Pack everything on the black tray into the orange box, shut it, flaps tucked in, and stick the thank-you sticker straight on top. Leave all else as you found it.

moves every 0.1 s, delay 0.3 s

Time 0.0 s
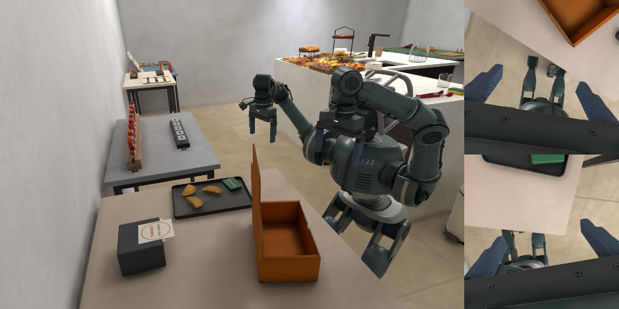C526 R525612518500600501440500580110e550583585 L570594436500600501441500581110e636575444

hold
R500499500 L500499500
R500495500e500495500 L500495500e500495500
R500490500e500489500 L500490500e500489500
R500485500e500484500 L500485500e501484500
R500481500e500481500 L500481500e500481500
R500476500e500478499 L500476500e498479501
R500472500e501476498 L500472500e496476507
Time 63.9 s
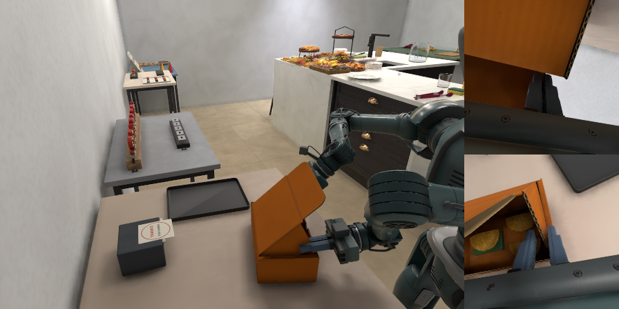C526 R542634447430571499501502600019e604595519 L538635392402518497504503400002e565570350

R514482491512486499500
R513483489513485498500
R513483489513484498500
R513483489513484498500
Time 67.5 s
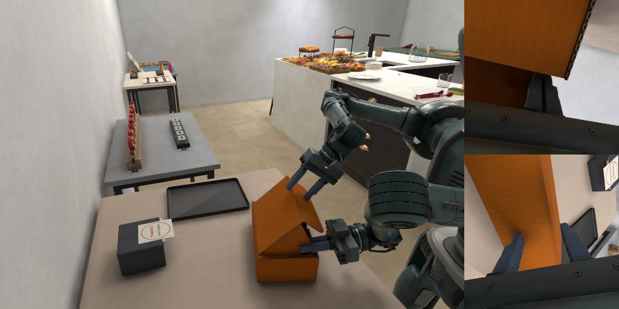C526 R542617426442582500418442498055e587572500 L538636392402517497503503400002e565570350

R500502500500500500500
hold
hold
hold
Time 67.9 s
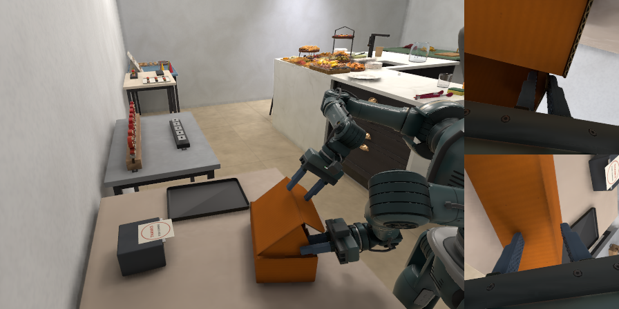C526 R542618426443582500418443498056e588572500 L538635392402518497503503400018e565570349

L503500500500500499500
L508499500500499498500
L515497499500497497500
L522495495500496495500
L519493489500497494500
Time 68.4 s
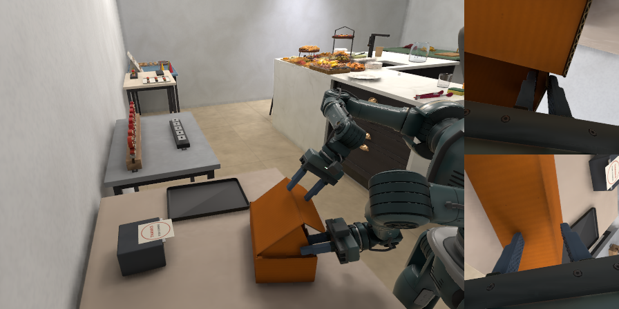C526 R542618426443582500418443498056e587572500 L539635392402520497503503400018e565570349

L507491481501499493500
L494490479503502489500
L484488482504503485500e516464448
L480487486505504483500e523463446
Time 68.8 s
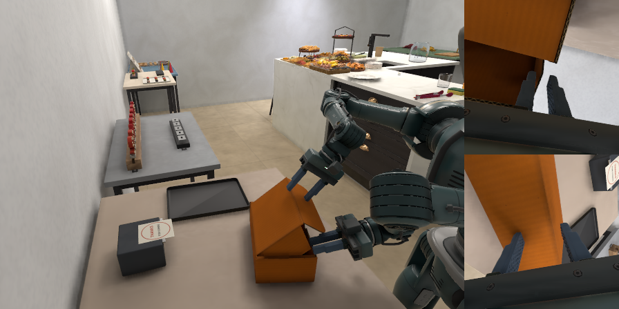C526 R542618426443582500418443498056e587572500 L546633388404527493508503400018e566567344

L479487489505505482500e527472444
L479487490505505482500e528489442
L477486491505505482500e526502446
L475486493505505482500e522504460
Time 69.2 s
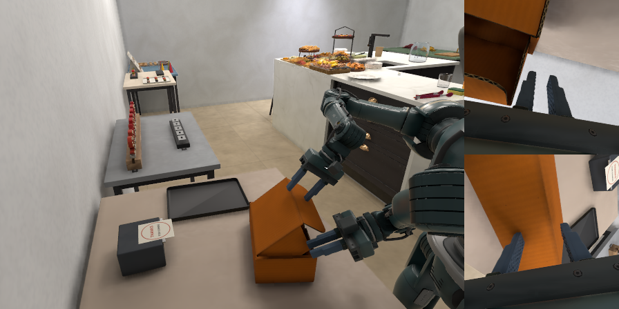C526 R542618426443582500418443498056e587572500 L540628381412547499504507400018e574554322

L473486497505505482500e517497477
L473487502504505482500e509494492
L473489508504505482500e500494504
L473494516505505482500e491497515
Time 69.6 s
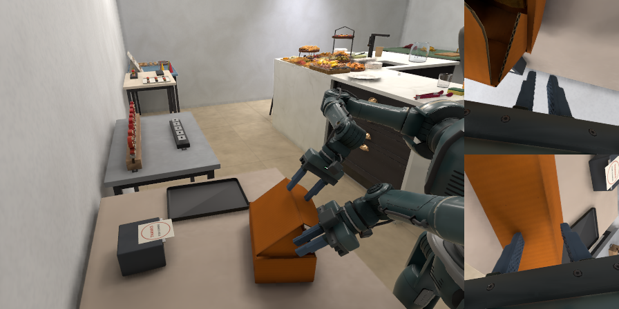C526 R542618426443582500418443498056e587572500 L530622378427568509501513401018e583554305

L475500524505505482500
L479506530505505482500
L481512534505504482500
L484518537505504482500
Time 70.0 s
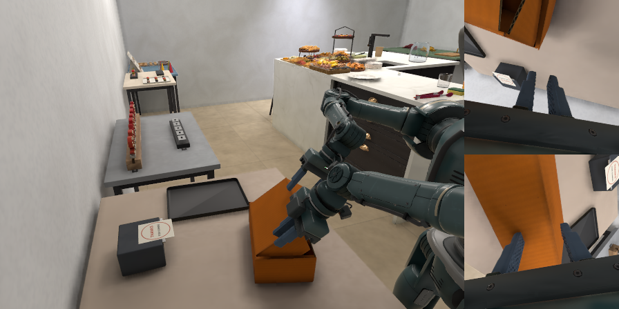C526 R542618426443582500418443498056e587572500 L519619383448584518498520402018e580552310

L486522539505505482500
L486525539505505482500
L486528539504504483500
L488526534504503486500
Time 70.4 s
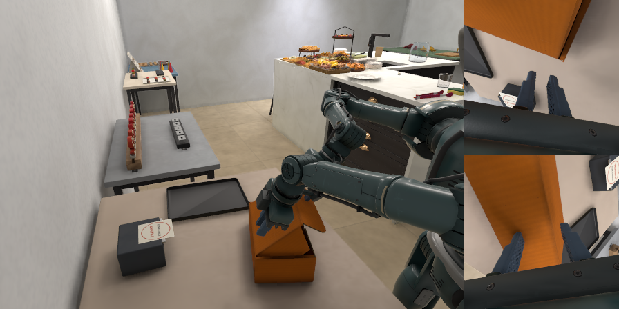C526 R542618426443582500418443498056e587572500 L512624398473593527498527404018e570562326

L490520525503503490500
L493511512502501494500
L497505504
hold
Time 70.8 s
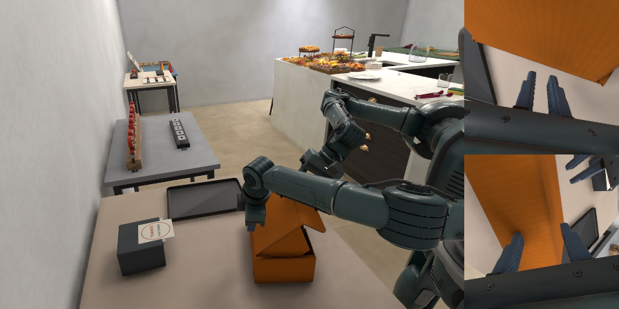C526 R542618426443582500418443498056e587572500 L507635413497594533499533406018e565575347

hold
hold
hold
hold
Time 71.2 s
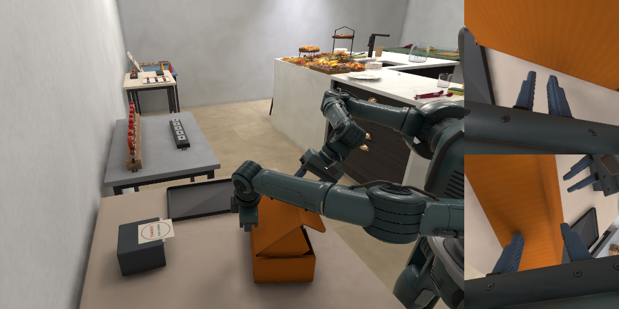C526 R542618426443582500418443498056e587572500 L507637415501594534500534406018e565577350

hold
L499500500
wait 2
L500500500
hold
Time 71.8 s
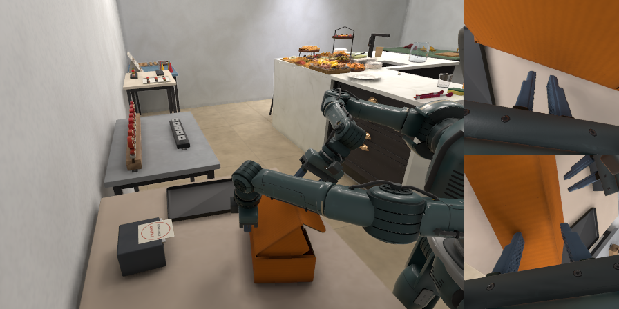C526 R542618426443582500418443498056e587572500 L506637415501594534500534406018e565577350

L498504499
L497509499
L496516499500499500500
L497521499
L501520500501499500500
L504514501
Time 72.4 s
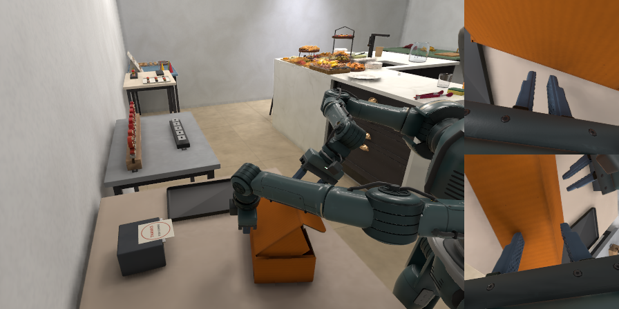C526 R542618426443582500418443498056e587572500 L505640415501594534500534406018e564579351

R498502500 L505507500
R496504500 L503503499
R492508500
R489510500 L501501500
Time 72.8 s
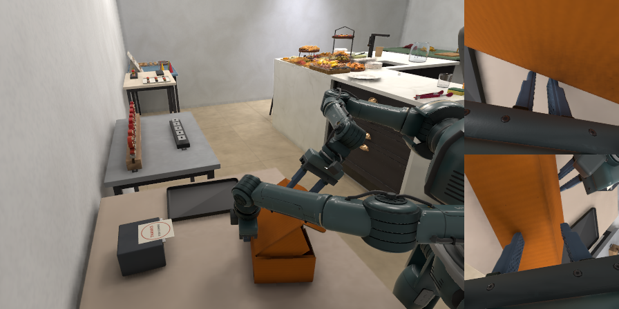C526 R542618426443582500418443498056e587572500 L506646415500594535501535406018e564582350

R487511499500501500500
R487510499
R488509499
R491506500
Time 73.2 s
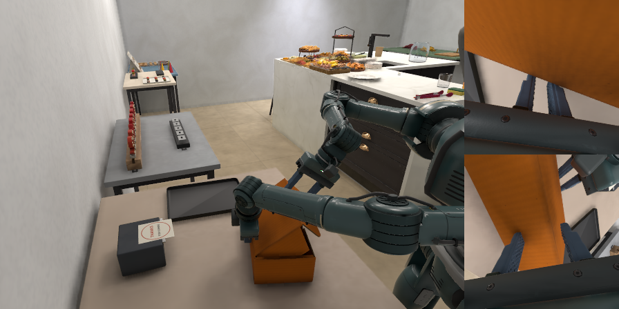C526 R539622426443582500418443499056e587574499 L506646414500594535501535406019e564582349

R494504500
hold
hold
hold
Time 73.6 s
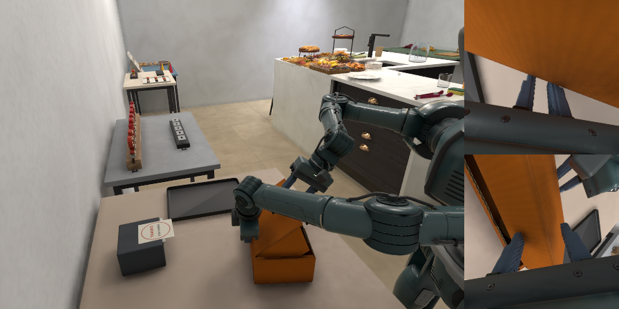C526 R535624426443582500418443499056e586575498 L506646414500594535501535406018e564582349

R500504500500499500500
R501507500
R502512500
R502516500500499501500
R503519500
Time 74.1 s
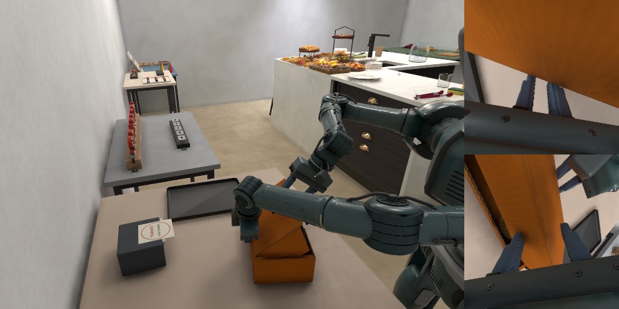C526 R536625426444583500417444498056e586576498 L506646414500594535501535406019e564582349

R503518500
R502516500
R502513500
R504508500
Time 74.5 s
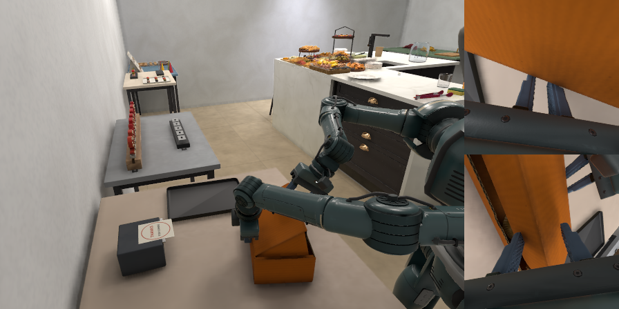C526 R537631426443582499418443497056e586580499 L506646414500594535501535406019e564582349

R507503500 L501500501
R511498501e502496504 L500498501
R516499501e502496503 L498495501
R515505501 L496487501
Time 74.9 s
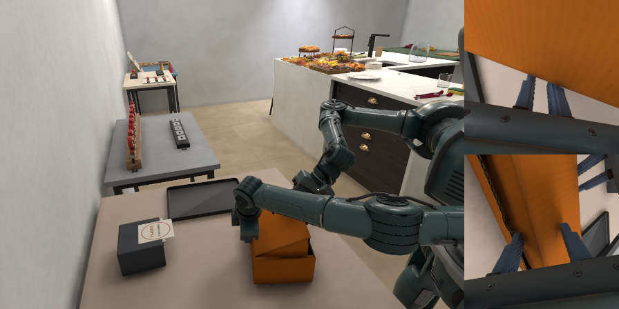C526 R539635426443582499418443497056e586582499 L506646414500594535501535406019e564582349

R512515500 L495479500
R508522500 L496470500
R506524500 L498468500
R504520500 L500472500
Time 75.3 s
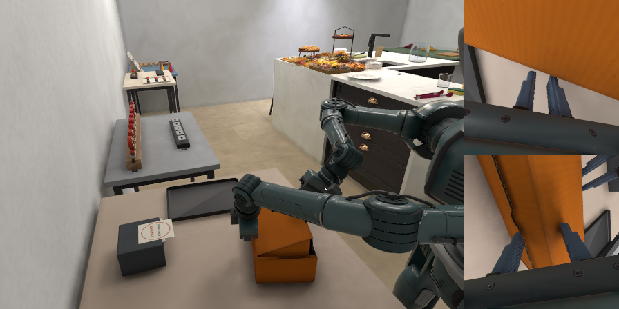C526 R544636426443582499418443498056e587582500 L505643415500594535501535406018e564580350

R502516500 L500482500
R501511500 L500492500
R500507500
hold
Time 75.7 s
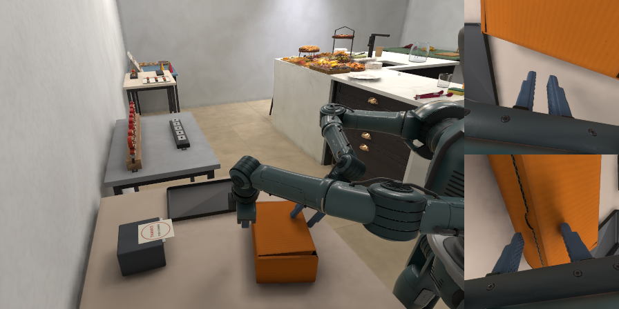C526 R547644426443582499418443498056e587587500 L505631415500594535501535406018e565575350

hold
hold
hold
hold
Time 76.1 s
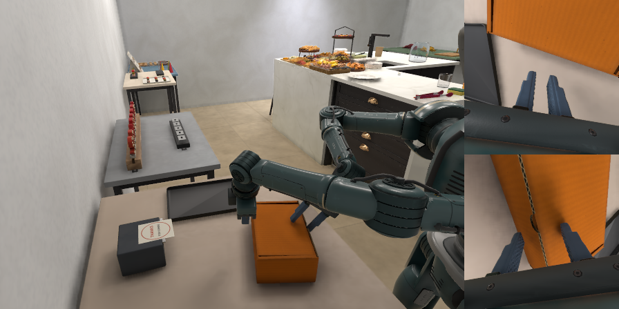C526 R547646426442582499418442498056e587587500 L505630415500594535501535406018e565574351

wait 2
R501496500
R503489501500500500500
R503478506499499504500
R504472511498497508500
R504470517497496512500
R504471521497495516500e523490531
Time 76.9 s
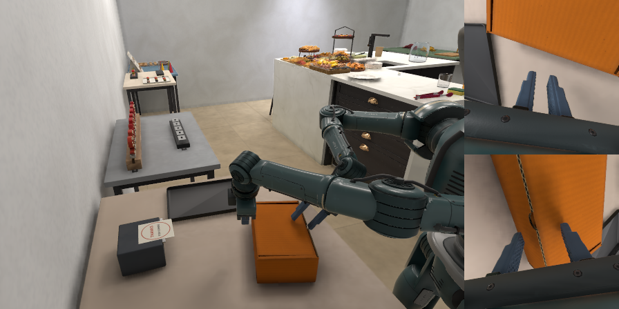C526 R548642427441581499419441497056e588586501 L505630415500594535501535406018e565575351

R504472523497495517500
R505473522497494517500
R504479517498496513500
R502486511498497509500
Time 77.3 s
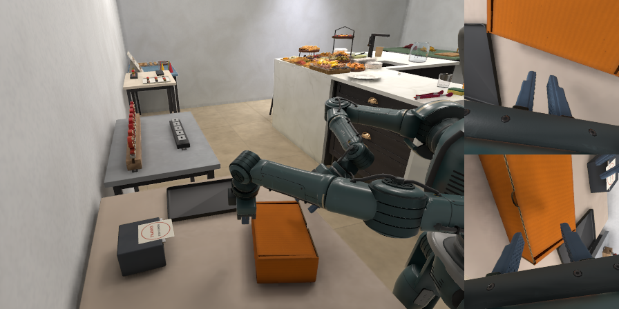C526 R549630435426567491434425495056e597582514 L505630415500594535501535406018e565574351

R500493505
hold
hold
hold
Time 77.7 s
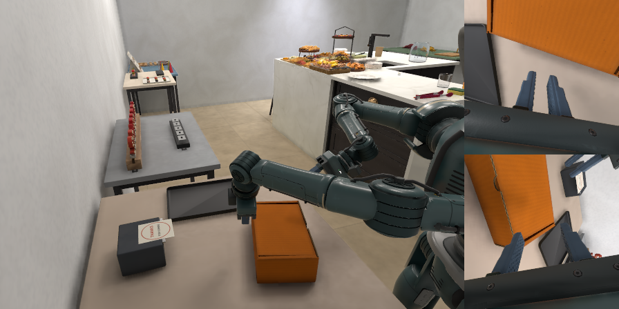C526 R551623440418555486445417494056e606582521 L505630415500594535501535406018e565574350

B500499501
B500495506
R500500500500500501500 B500490514
B501484522
R500501501500500500500 B501479529
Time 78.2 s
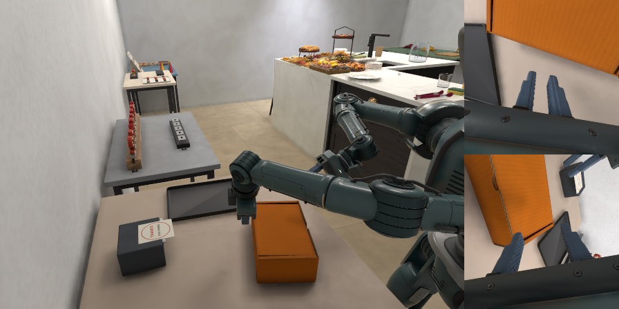C526 R551623440418555485445417494056e605582522 L505630414500594535502535406018e565574351

B501474535
R500500500 B501470541
B502467545
B502464549
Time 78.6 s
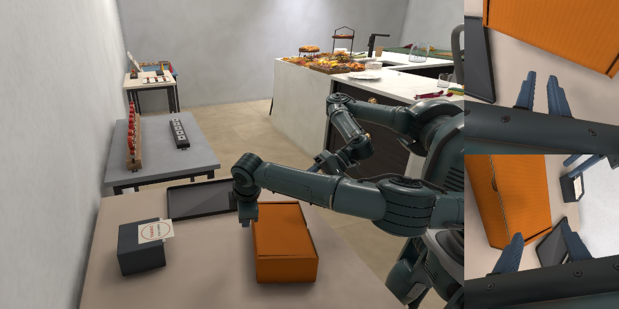C526 R548623440419555479446417489056e596582525 L504630410497594535509535407018e570574351

B502463551
B502462552
B502462552
B502463550
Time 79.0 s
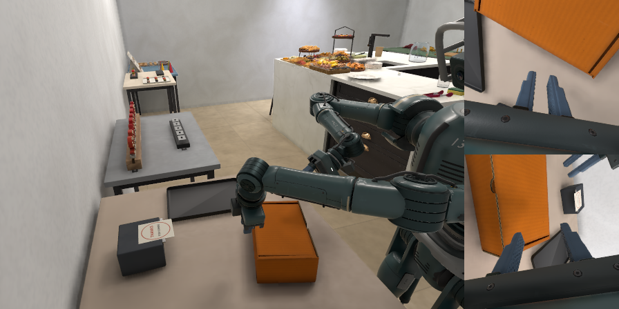C526 R544623438423555468448417482056e580582530 L505630403492594534522535409018e578574354

B502465548
B502468544
B502471540
B501475534
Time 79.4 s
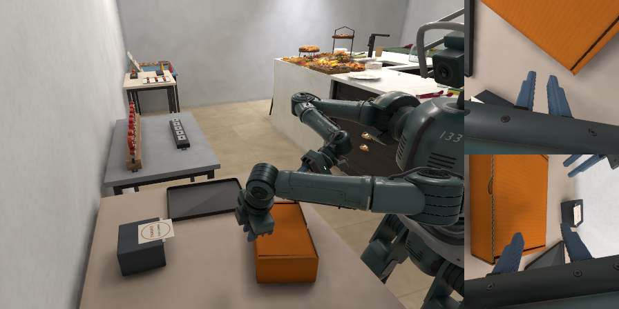C526 R541623437428555457451417475056e562582532 L507630396488594533535535413018e586574358

B500480527
B500485520
L501500500 B500491513
hold
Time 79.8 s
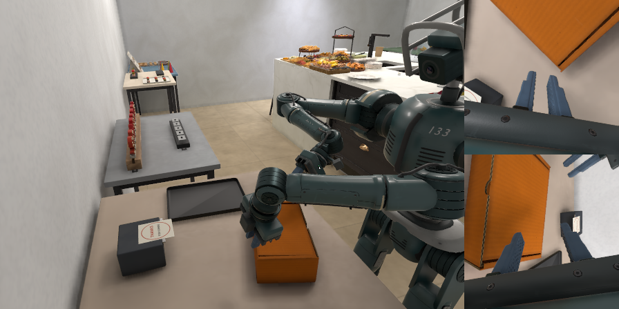C526 R538623435433555450454417470056e550582532 L509630391484594531544535417018e592574362

hold
hold
hold
hold
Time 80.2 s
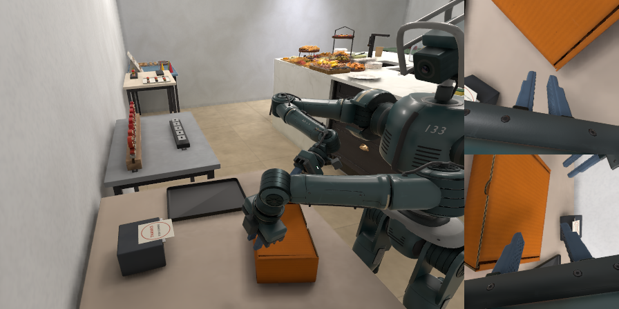C526 R538623434434555448455417469056e547582532 L509630390484594531546535418018e593574362

R491500498499499501470
R481501496498499503500
R465502493496498504500
R453502490495497506500
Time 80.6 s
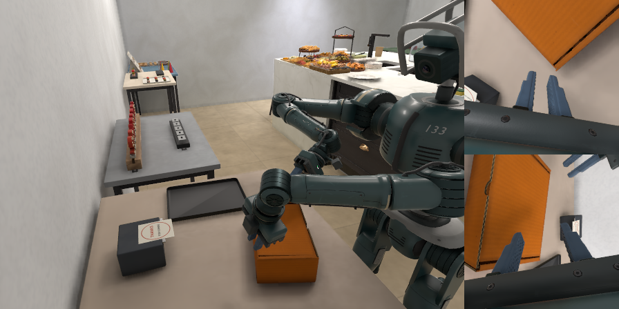C526 R537623434434554448455416469050e548582532 L509630390484594531546535418018e593574362

R446501490494497507500
R445502491494497507500e502506505
R444502494494497507500e501506501
R444503496494497507500e500506500
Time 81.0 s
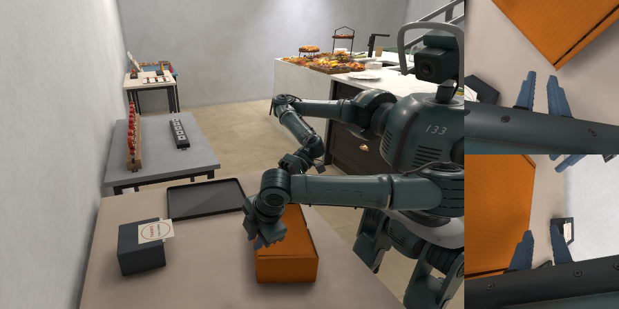C526 R519624431432546443463411473026e549585536 L509630390484594531546535418018e593574362

R443504498494497507500
R444506499494497507500
R444508501494497507500
R445510503494497506500
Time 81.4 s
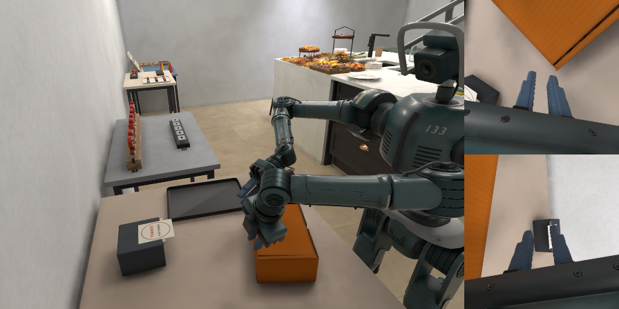C526 R496625429431534437473406479026e549588535 L509630390484594531546535418018e593574362

R447514504494497506500
R450517502495497506500
R456521499495497506500
R461523496495498505500
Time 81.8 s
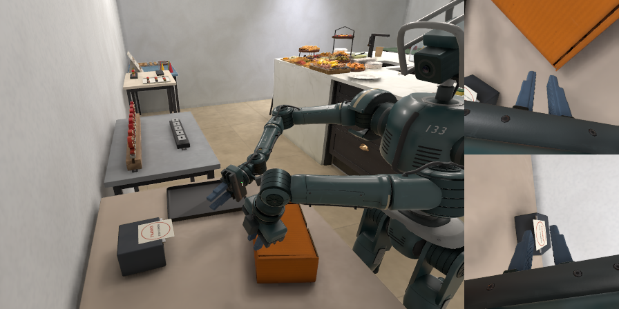C526 R473629431431522431483402485026e549599530 L509630390484594531546535418018e593574362

R469524496497499504500
R477519496497500503500
R487513497
R495507498
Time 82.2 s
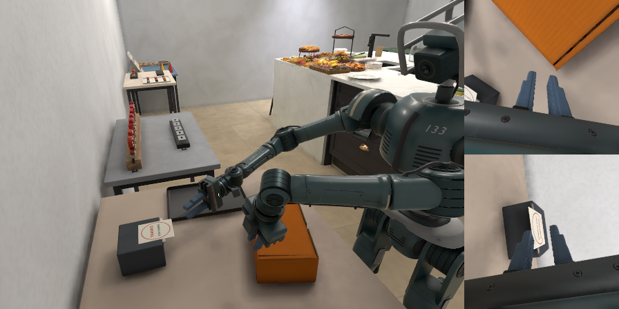C526 R456639430432513428491401490026e551619516 L509630390484594531546535418018e593574362

hold
R499499500500500500500
hold
R500500500
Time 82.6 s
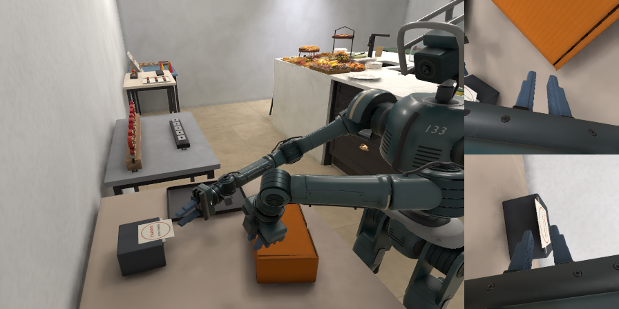C526 R453642430432511427492401492026e553623509 L509630390484594531546535418018e593574362

R499501499
R495502497
R492502493
R489503489
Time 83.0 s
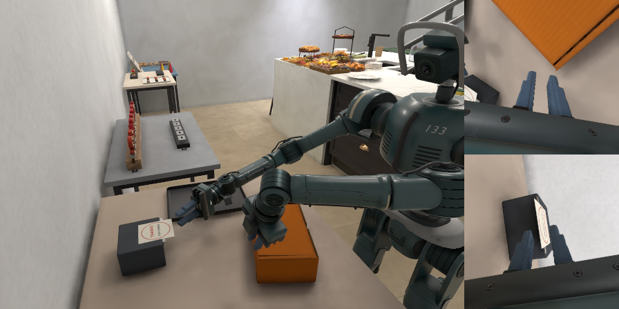C526 R453642430432511427492401492026e553623508 L509630390484594531546535418018e593574362

R487501488
R488501487
R491500490
R494500493
